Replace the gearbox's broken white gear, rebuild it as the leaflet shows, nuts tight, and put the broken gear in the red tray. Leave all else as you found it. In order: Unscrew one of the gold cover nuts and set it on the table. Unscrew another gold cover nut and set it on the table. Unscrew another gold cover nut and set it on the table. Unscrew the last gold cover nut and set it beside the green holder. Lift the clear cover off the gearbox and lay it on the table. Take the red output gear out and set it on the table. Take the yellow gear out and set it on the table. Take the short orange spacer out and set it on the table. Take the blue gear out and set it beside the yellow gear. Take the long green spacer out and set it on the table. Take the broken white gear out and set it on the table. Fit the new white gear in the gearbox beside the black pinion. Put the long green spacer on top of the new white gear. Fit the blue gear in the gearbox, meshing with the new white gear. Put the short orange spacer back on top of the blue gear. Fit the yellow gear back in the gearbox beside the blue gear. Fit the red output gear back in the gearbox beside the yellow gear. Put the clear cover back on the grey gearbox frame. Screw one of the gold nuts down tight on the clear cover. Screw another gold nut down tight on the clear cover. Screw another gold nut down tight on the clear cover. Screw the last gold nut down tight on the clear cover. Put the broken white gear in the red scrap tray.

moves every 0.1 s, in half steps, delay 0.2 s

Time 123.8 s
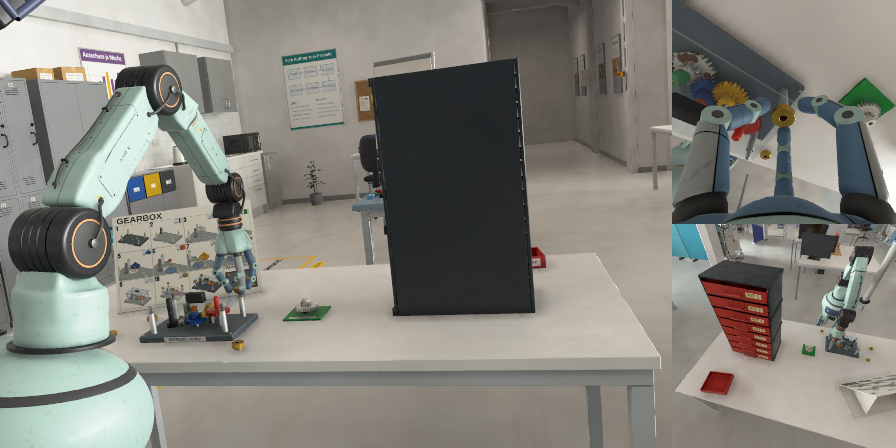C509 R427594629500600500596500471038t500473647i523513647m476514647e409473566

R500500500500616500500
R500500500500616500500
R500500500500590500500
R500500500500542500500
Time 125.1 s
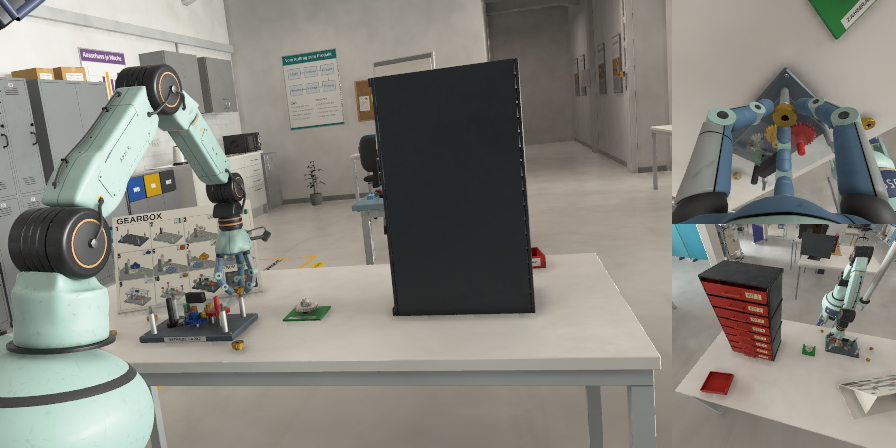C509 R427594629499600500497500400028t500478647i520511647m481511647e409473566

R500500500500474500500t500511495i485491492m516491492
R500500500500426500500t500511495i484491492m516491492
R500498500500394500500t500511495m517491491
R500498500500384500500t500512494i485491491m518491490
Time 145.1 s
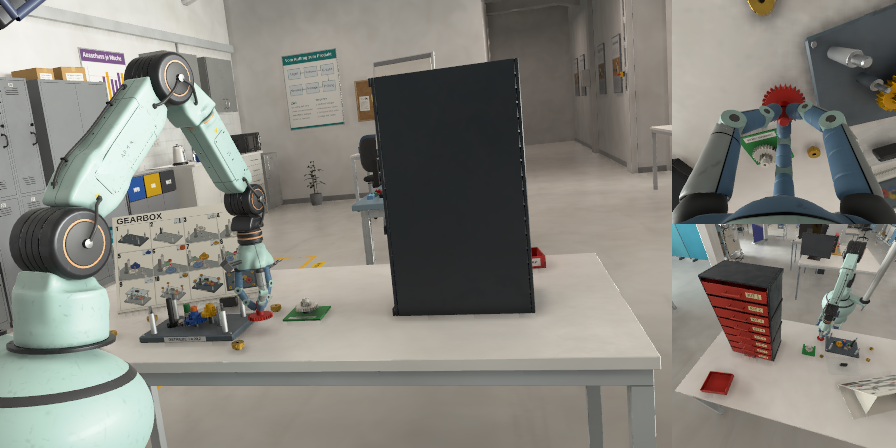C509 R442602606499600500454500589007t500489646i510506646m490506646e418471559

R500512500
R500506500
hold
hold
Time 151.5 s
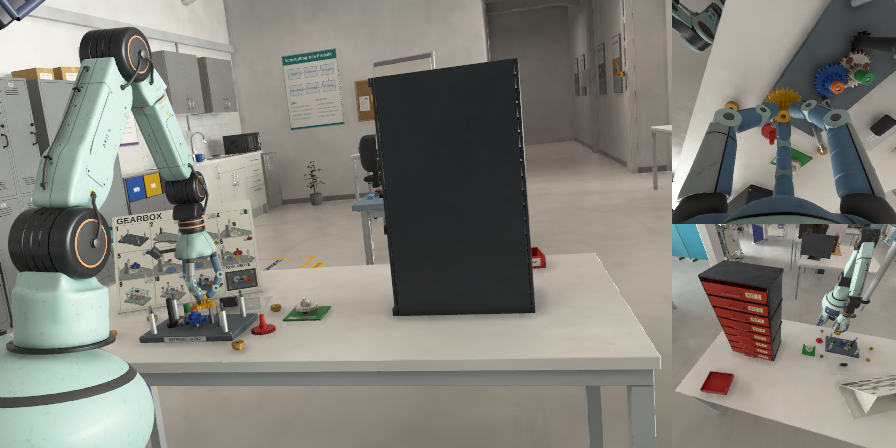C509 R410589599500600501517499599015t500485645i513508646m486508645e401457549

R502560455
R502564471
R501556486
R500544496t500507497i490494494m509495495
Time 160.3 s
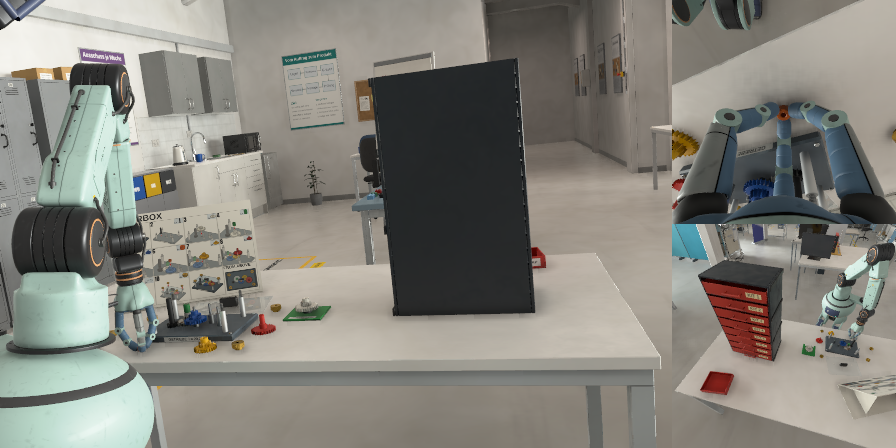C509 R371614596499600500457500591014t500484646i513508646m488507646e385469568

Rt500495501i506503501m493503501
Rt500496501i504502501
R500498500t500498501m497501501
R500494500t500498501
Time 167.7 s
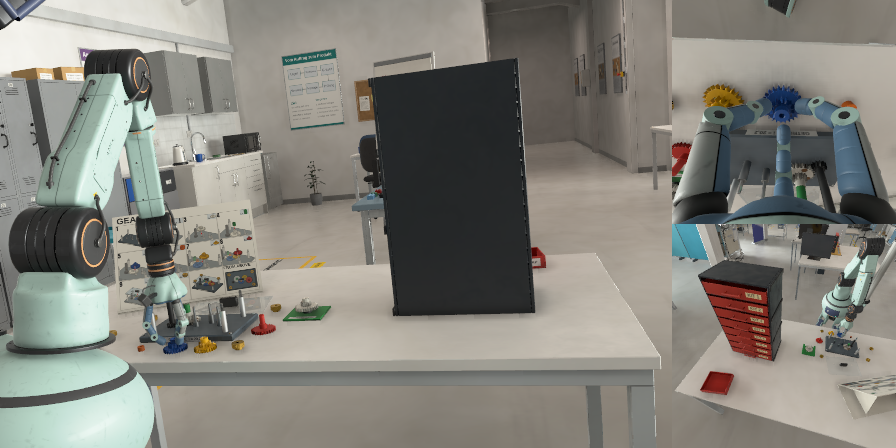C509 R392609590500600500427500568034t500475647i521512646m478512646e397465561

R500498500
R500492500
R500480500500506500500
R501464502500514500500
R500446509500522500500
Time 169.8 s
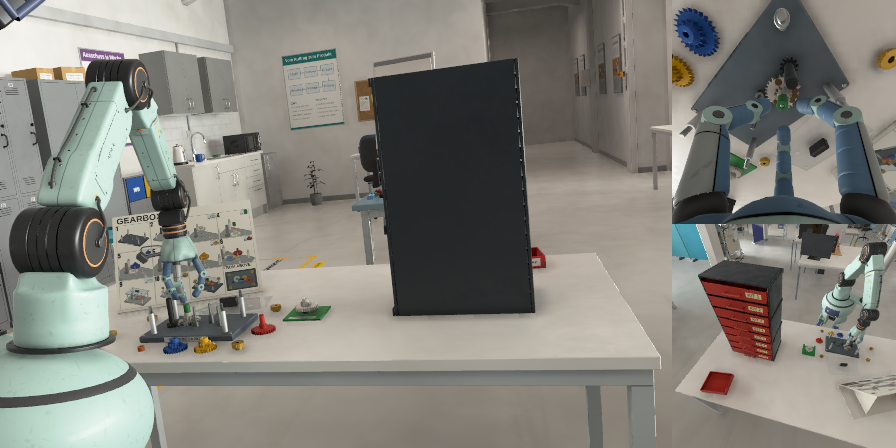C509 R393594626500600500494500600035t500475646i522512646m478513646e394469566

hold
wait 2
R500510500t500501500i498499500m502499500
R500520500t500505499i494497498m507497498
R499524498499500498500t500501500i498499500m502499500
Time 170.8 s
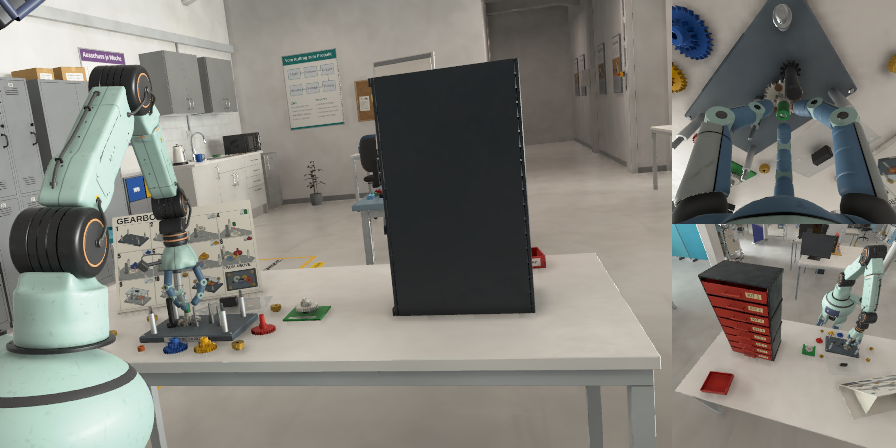C509 R393600626501600500494500600024t500479646i517510645m483510645e395472569

R500502500t500504498i495497498m505497498
Rt500497501i504502502m496502502
hold
Rt500497502
hold
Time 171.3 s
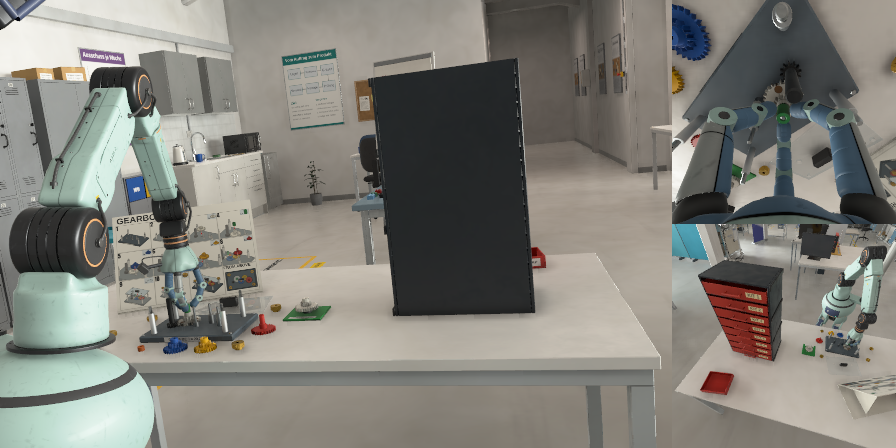C509 R393601626501600500494500600021t500480645i516509645m484509645e395472569

hold
Rt500511500i491495500m509495500
Rt500503499i496498499m504498499
Rt500504500i497498500m503498500
Rt500505500i496497500m504498500
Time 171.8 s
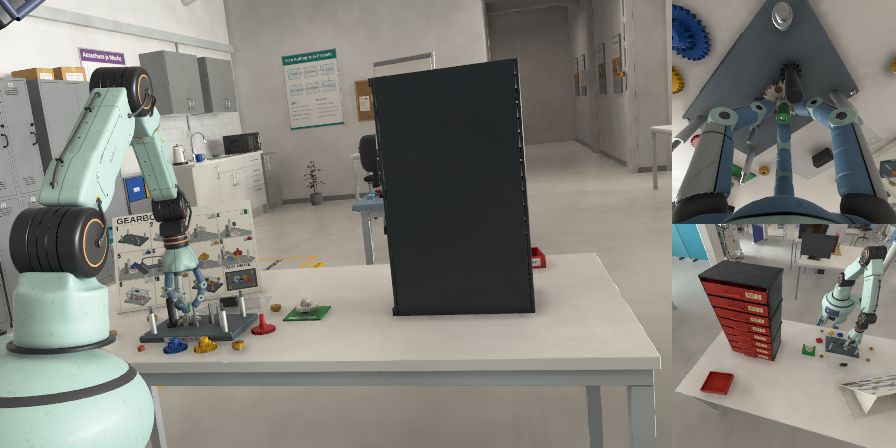C509 R393601626501600500494500600023t500481647i517510647m483510647e395472569

Rt500504500i496498500
Rt500501500i496498500m504497500
Rt500505497i495497497m505497497
Rt500509495i491494494m509494494
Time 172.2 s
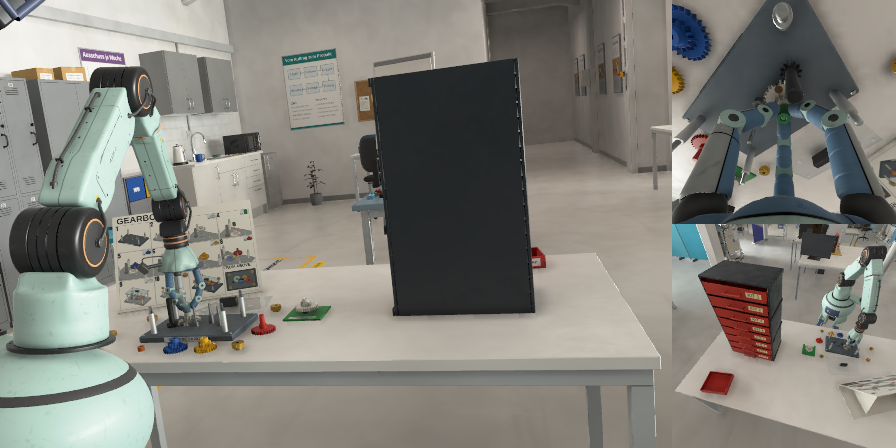C509 R393601626501600500494500600013t500486647i512507647m487508647e395472569

Rt500513494i487492491m513492491
Rt500512494
R500496500t500510495i490494494m510494494
R500488500t500508497i493495496m508495496
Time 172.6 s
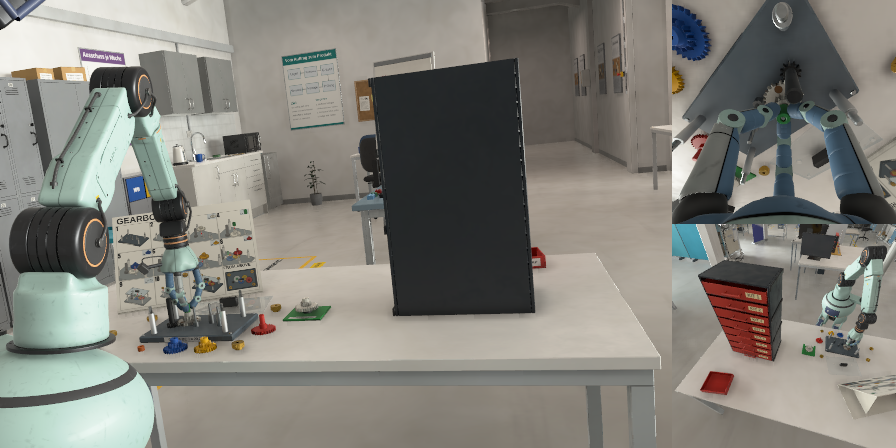C509 R393601626501600500494500600010t500487647i511507646m489507646e395472569

R500478500t500508496
R500468500i493494496
R492460502m508494495
R481456506
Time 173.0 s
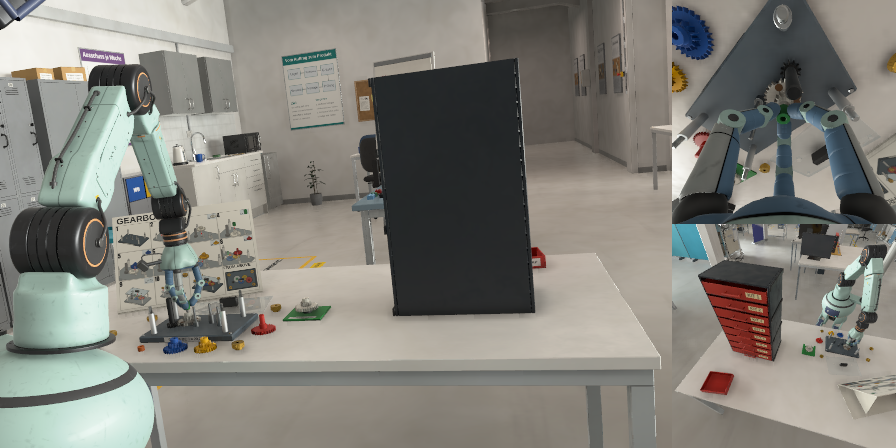C509 R393598626501600500494500600011t500486647i511507646m489507646e394471568

R459458512
R432470518
R413484525
R405500524
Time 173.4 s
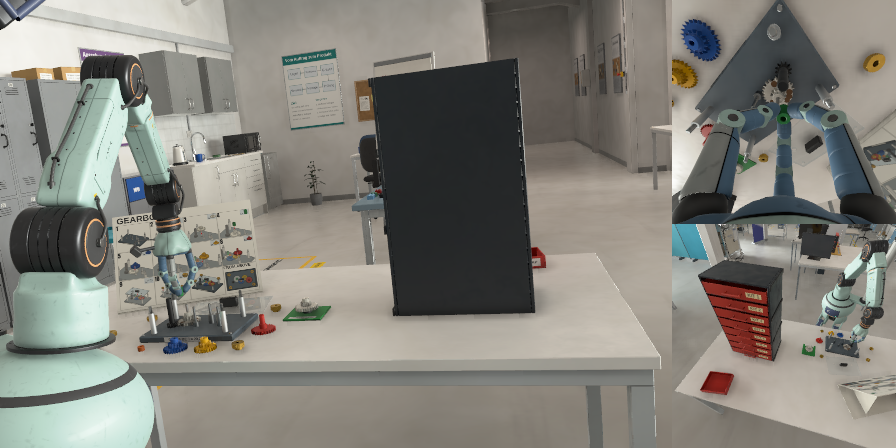C509 R388589627501600500494500600011t500487647i511507646m489507646e392466564

R413520522501498502500
R426542519501498502500
R443564517t500509496i491493495m509493495
R462578510t500511495i490492494m510492494
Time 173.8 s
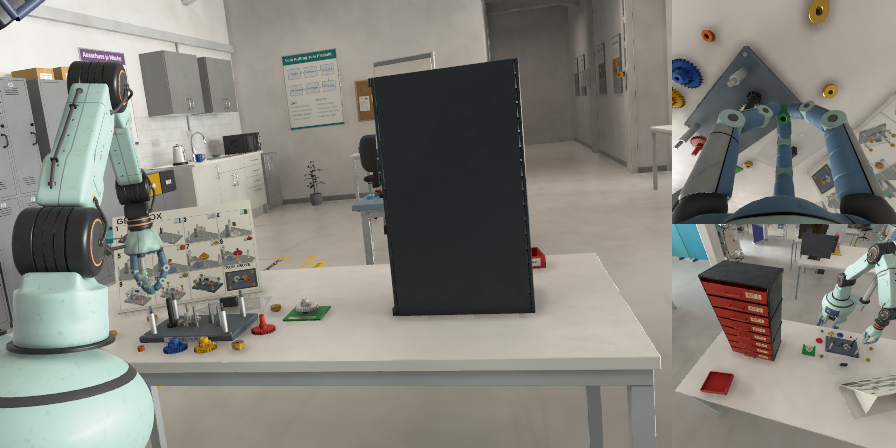C509 R368589632501600500494500600011t500487647i511507646m489507646e383469568

R478576506t500512494i489492493m511491493
R489566501
R497548499
R500532500t500510495i491493494m509493494
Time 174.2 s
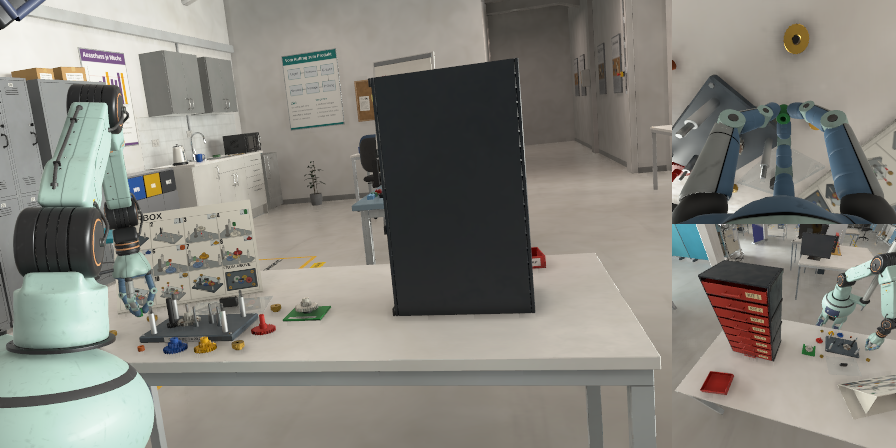C509 R359605634501600499494501600010t500487647i511506646m489507646e377480576

R501516502t500508496i493494496m507494495
R502508499500498500500
R502504499
hold
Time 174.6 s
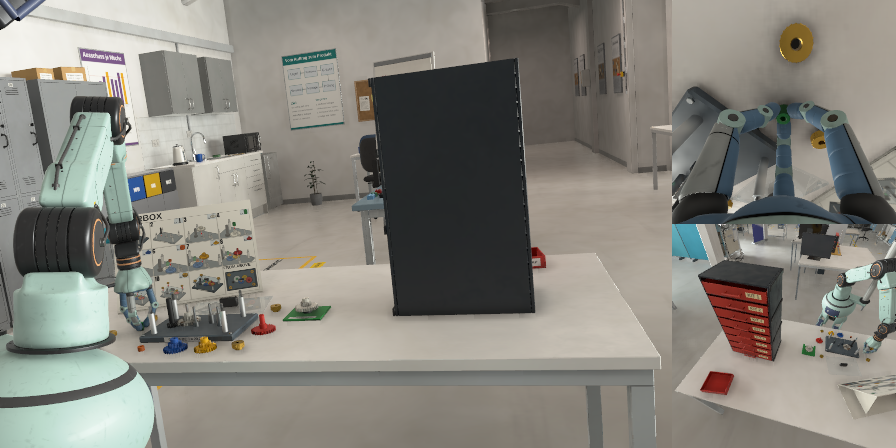C509 R359612634500600500494500600010t500487647i511506646m488506646e376484580

hold
Rt500507497i494494497m507495497
Rt500502499i498498499m502498499
Rt500499500i501501500m499500500
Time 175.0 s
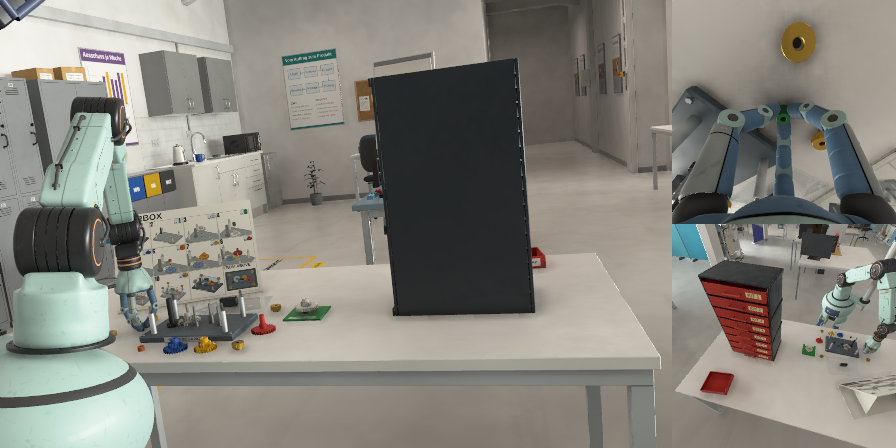C509 R359613634500600500493500600011t500487646i511506646m488507646e377485580

Rt500497500i503502500m497501500
Rt500495500i504502500m496502500
Rt500491500i508504500m492505500
Rt500494500i506503500m495504500
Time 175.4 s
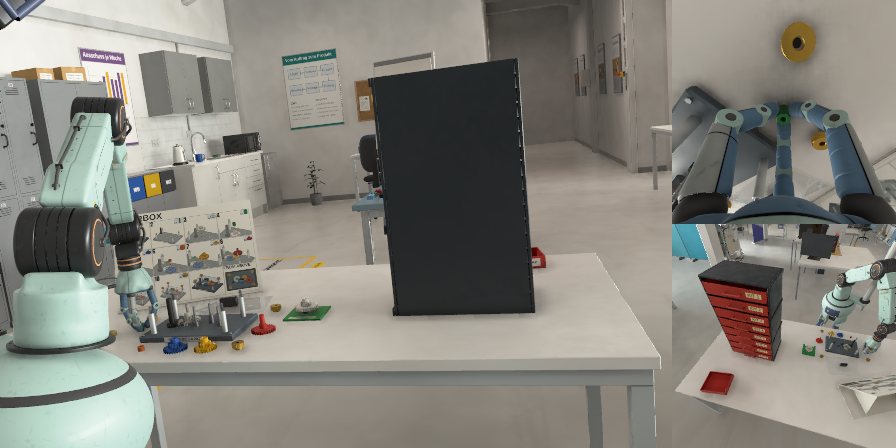C509 R359613634500600500493500600015t500484647i513508646m486508646e377485580

hold
R498498501
R498488501
R500476500
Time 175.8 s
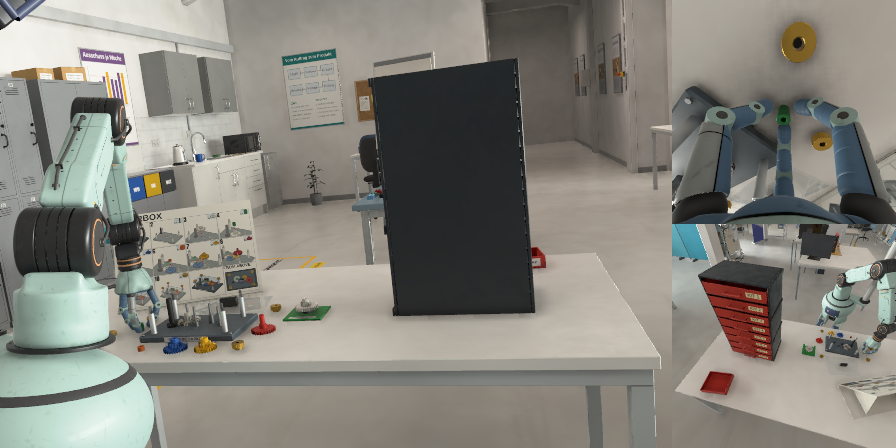C509 R359613634500600500493500600029t500477647i519511646m481512646e377485580

R503456498500504500500
R508436498500506500500
R519424494500508500500
R535420489500510500500
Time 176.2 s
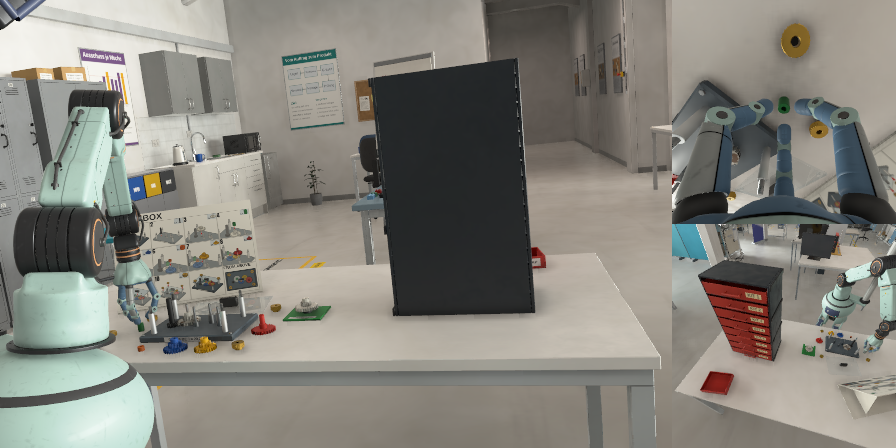C509 R359603634500600500495500600029t500477647i520511646m481512646e378478576

R557434486500510500500
R575454482497510499500
R587478478497510499500
R595494476500510500500
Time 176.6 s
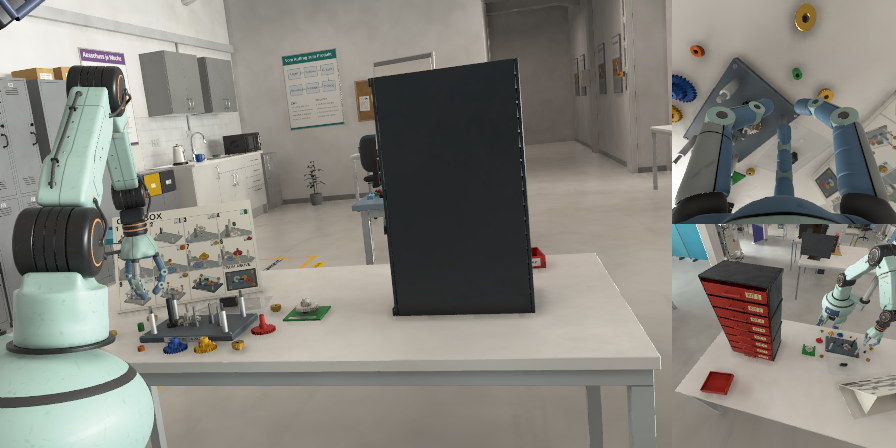C509 R369590632500600501502499600029t500477647i520511646m481512646e382470569

R585504479500508500500
R568514482499508498500
R544526489499506498500
R524534493500504500500
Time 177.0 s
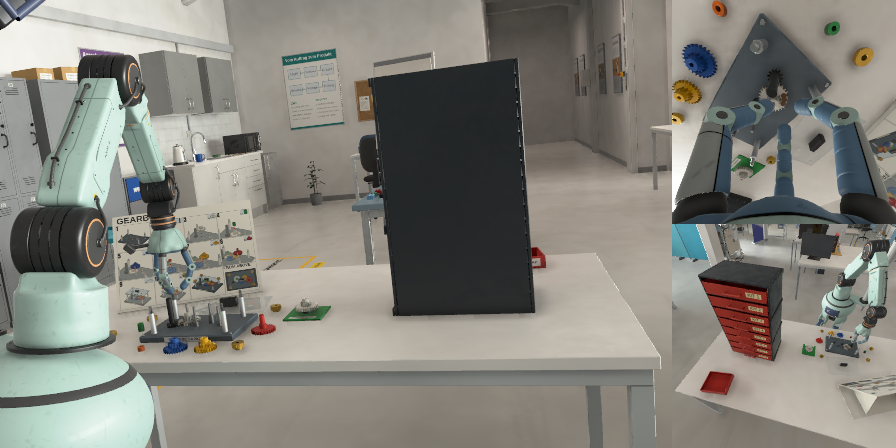C509 R390589627500600500510500600029t500477647i520511646m481512646e393466564

R510526497
R502516499499502498500
R500506500
R500502500
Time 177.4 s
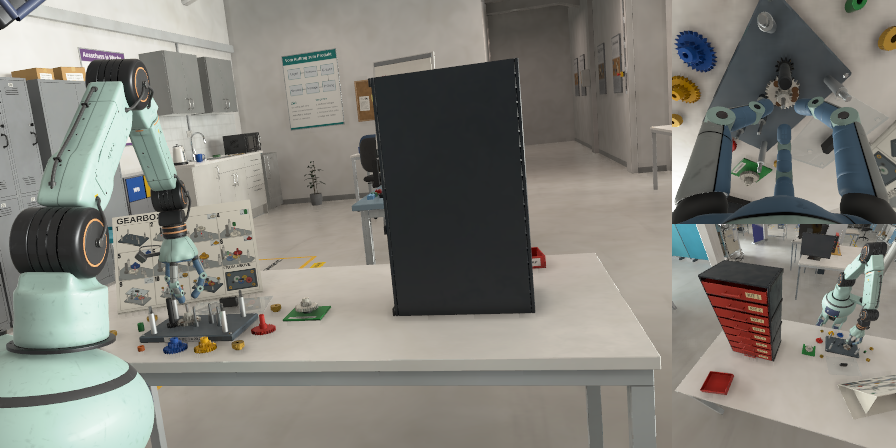C509 R393595626500600500512500599029t500477647i520511646m481512646e395469566

hold
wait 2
R500514500503500501500
R500528500
R500538500
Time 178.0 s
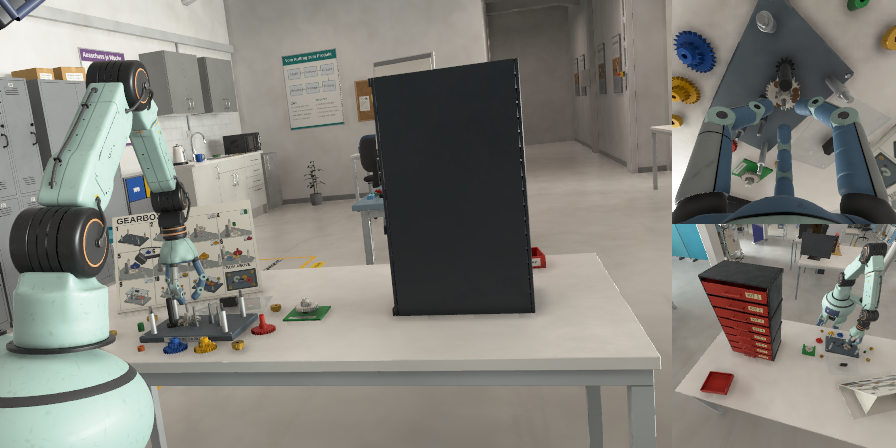C509 R393596626500600500512500599029t500477647i520511646m481512646e395470567

R498542501
R498530501
R500516500
hold
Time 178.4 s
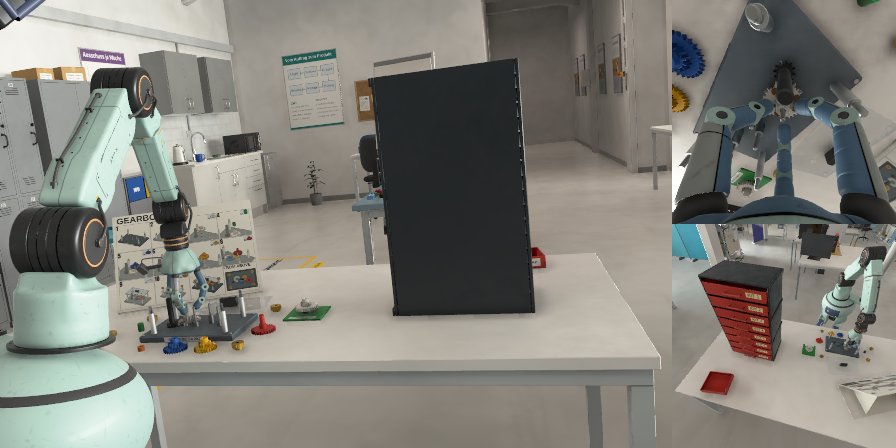C509 R393604626500600500512500599029t500477647i520511646m481512646e395474571

R500502500
hold
R500502500
hold
hold
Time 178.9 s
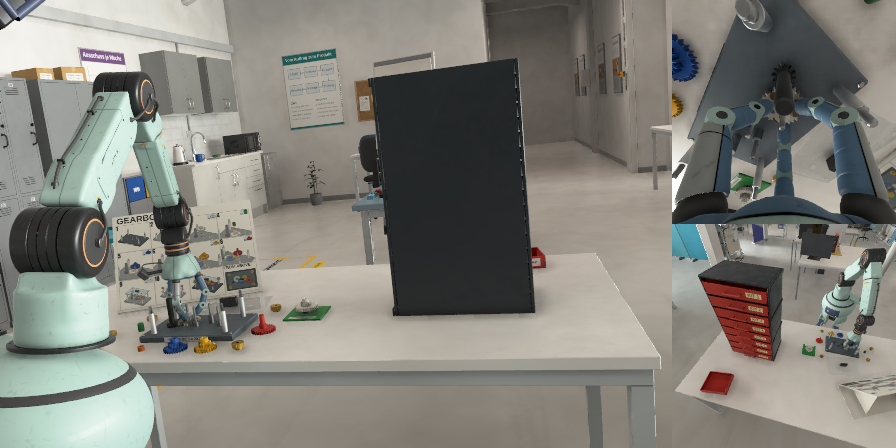C509 R393605626500600501512499599029t500477647i520511646m481512646e395474571

hold
Rt500505500i496498500m503498500
hold
Rt500505500i496498500
Rt500500499i496498500m503498500
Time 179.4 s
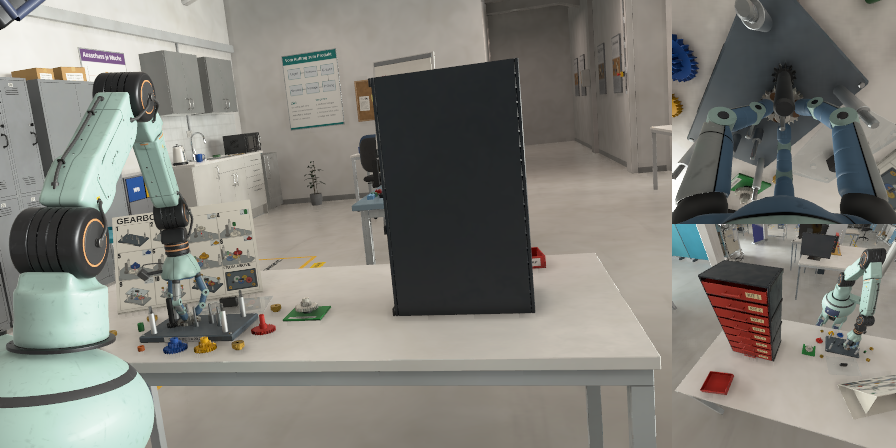C509 R393605626500600501512499599026t500480647i518510646m482511646e395475571

Ri496498500
Ri498499500m503498500
Rt500504499i497498498m502498499
Rt500507498i494496496m506497497
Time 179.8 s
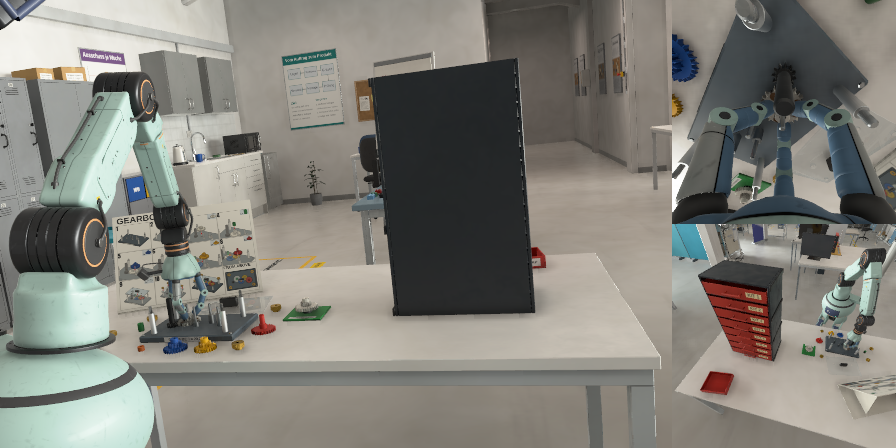C509 R393605626500600501512499599021t500480646i514508647m484509646e395474571

R500494500
R500484500
R500470500t500505498i494497497m504497498
R500458500t500506498i493496496m505496497
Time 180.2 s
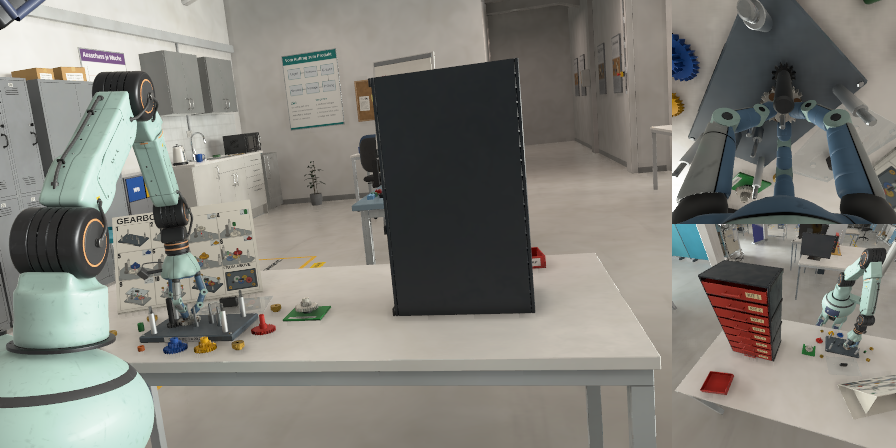C509 R393604626500600501512499599015t500483646i513507645m487508645e395473570

R500452500i491496496m506495497
R500450500t500507497i490495495m507495496
R510458497t500508496i489494494m509494495
R527472491
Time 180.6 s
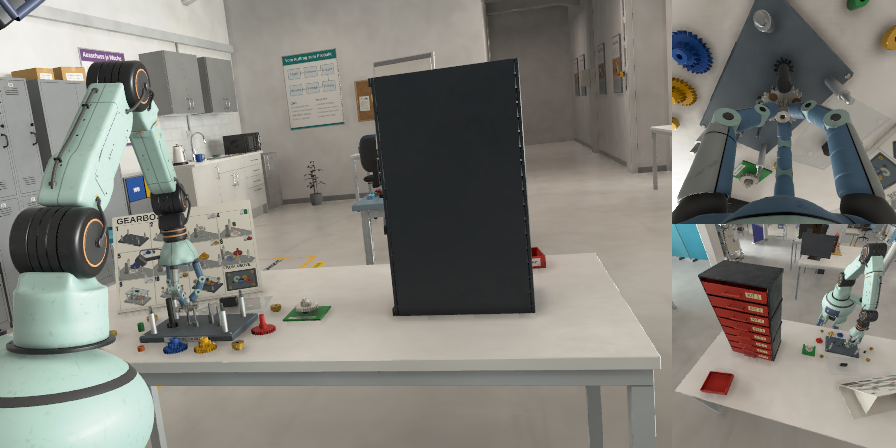C509 R393594626500600501512499599015t500484646i512507645m487508645e394468565

R548484484t500508496i488493493m510493494
R567490480
R580494475
R590496472
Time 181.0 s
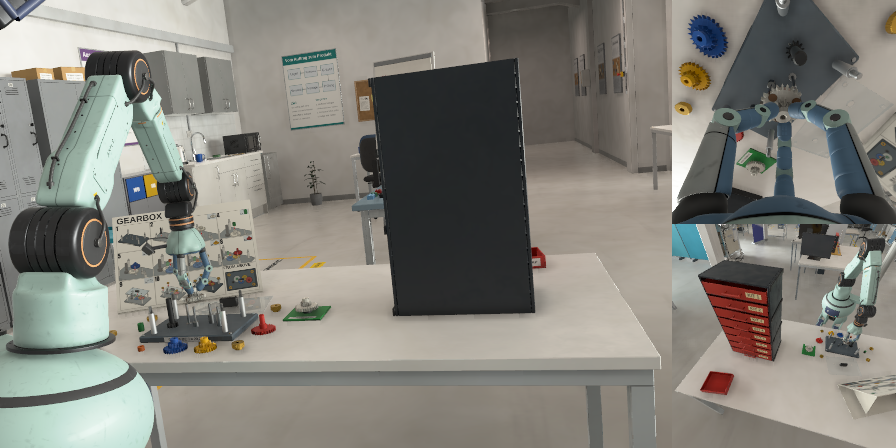C509 R403589623500600501512499599014t500485645i512507645m487508645e398465561

R593498470
R593498470
R593500470
R593502470
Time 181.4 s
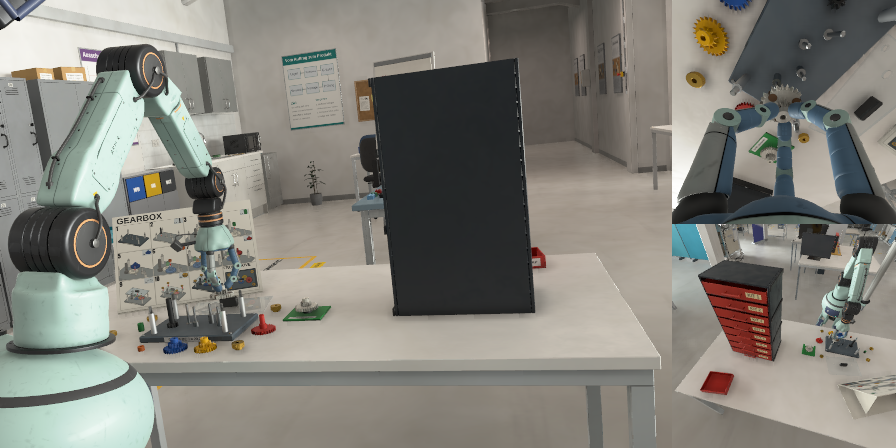C509 R421589617500600501512499599014t500485645i512507645m487508645e405464558

R594506472
R594510472
R590520472i487494493
R588530473
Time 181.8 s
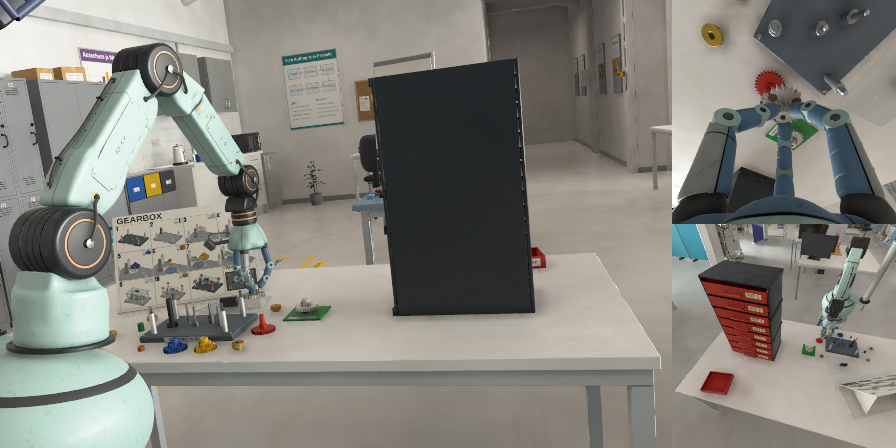C509 R442589611500600501512499599014t500485645i512507645m487508645e413465555

R577542474
R561552481
R541556488i489493494
R521554493
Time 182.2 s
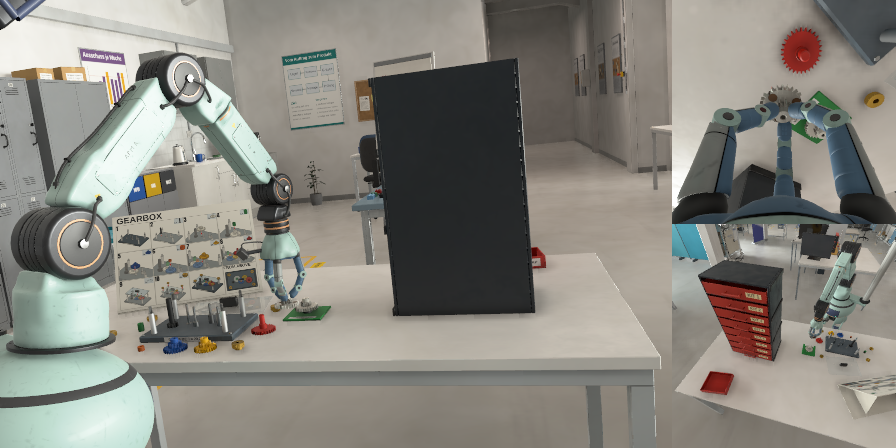C509 R460597606500600501512499599014t500485645i512507645m487508645e423471556

R508542498500502500500
R502528499
R500518500
R500508500
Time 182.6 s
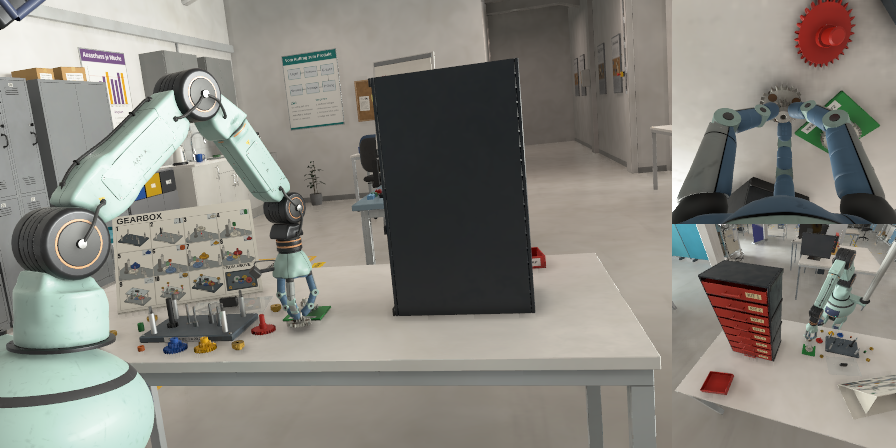C509 R464608604499600500513500599014t500485645i512507646m487508645e430480560

R500504500
hold
hold
Rt500507497i491496495m507495496
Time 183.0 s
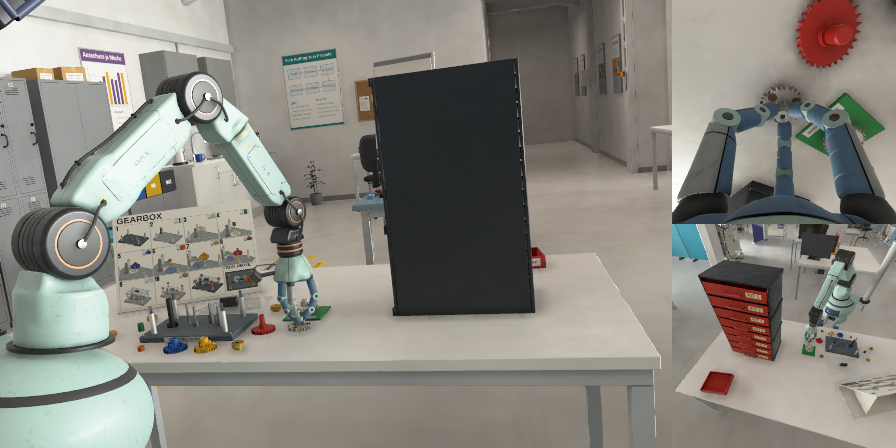C509 R465610604500600501513499599014t500484645i512507646m487508645e430480560

Rt500502499i497499499m502498499
Rt500499500i501501500m499501500
Rt500497500i503502500m497502500
Rt500495500i505503500m495503500
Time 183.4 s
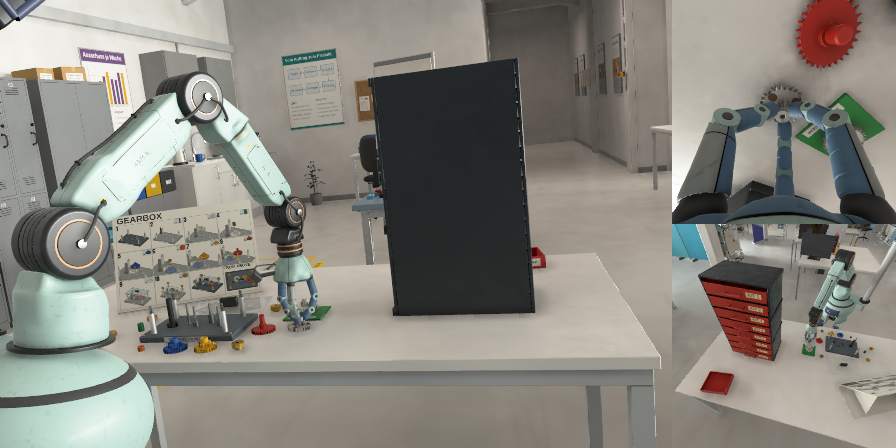C509 R464610604500600501513499599015t500483646i512507646m487508645e430480560

Rt500493500i508505500m493504501
Rt500495501i506504501m495502501
Rm497501501
R500498500i502501501
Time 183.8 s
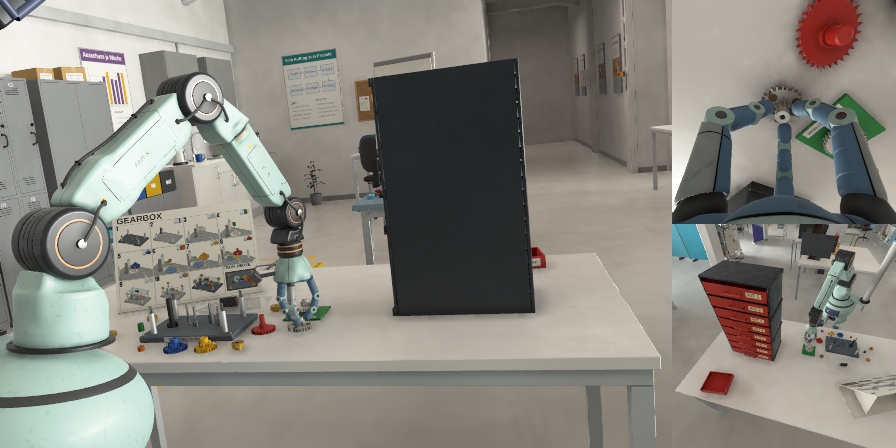C509 R464610604500600501513499599028t500477646i518510646m481512645e430480560

R500494500
R498486501
R500468509
R505456520m499500500
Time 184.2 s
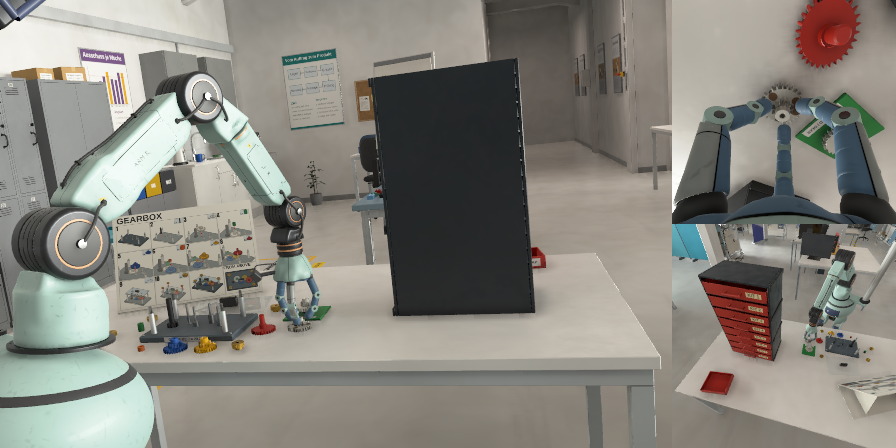C509 R464609604500600501513500599032t500476646i521512647m480512646e430480560

R509458543
R514468568500502500500
R516484581
R514498582
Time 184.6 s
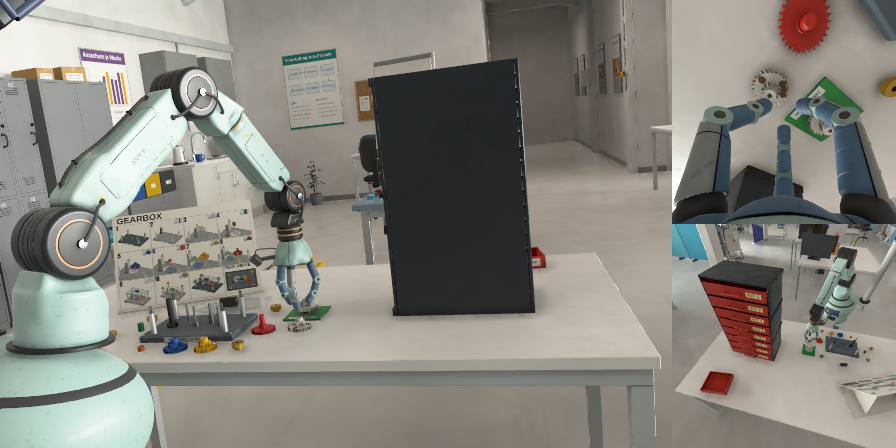C509 R466600612500600501513499599033t500476646i521512647m479512646e428478559

R512504569
R509506552
R508506530502502499500
R503506514
